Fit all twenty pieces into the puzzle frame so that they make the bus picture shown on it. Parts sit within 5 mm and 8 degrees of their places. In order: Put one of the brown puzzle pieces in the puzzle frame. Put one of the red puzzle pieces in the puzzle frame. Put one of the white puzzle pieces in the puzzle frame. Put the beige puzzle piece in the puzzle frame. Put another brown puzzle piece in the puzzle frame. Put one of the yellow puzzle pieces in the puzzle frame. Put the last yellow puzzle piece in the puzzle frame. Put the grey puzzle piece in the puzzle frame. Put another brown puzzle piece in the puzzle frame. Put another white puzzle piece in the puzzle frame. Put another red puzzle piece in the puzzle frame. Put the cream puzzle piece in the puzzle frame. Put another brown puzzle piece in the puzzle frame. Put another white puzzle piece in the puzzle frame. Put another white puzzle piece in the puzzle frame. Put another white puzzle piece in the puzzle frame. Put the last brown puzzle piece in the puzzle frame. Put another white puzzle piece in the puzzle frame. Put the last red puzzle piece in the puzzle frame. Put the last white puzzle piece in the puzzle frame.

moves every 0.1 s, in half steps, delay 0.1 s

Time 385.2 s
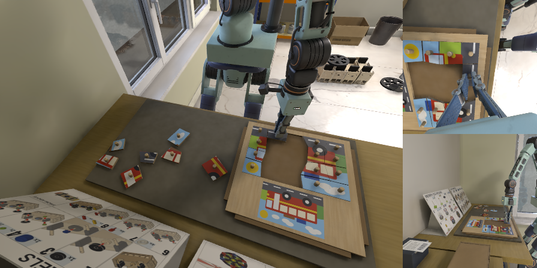C552 R558632348501600499506501600011e552488395

hold
hold
hold
hold
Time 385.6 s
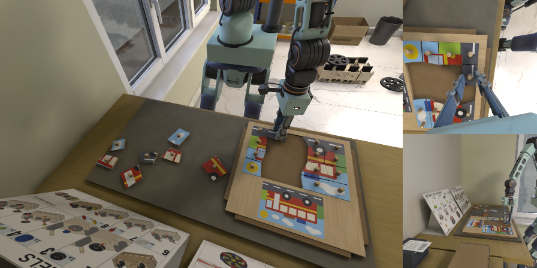C552 R558632348500600499506501600031e552488394

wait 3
R500488500
R498478501
R490470503
R479470503
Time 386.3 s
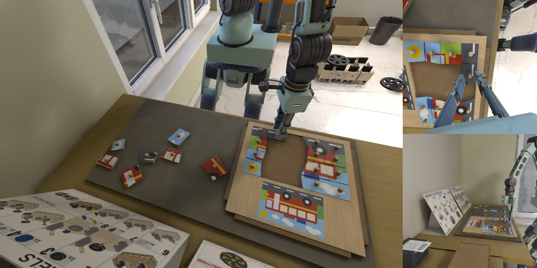C552 R556627349501600499506501600031e551485398

R463472502
R448476503
R431484504
R419490506
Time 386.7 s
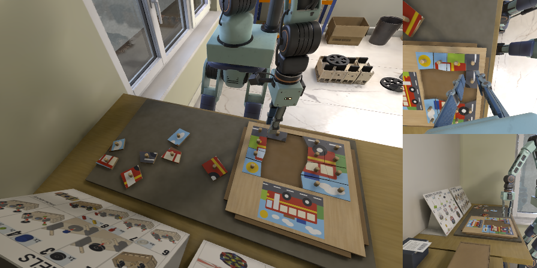C552 R546623349501600499506501600031e544482401

R410494506
R407498505
R403502507
R403502507
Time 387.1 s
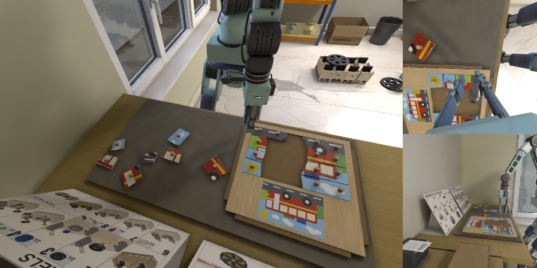C552 R523622351501600499506501600031e534481401

R405500506
R405500506
R403500507
R403500507
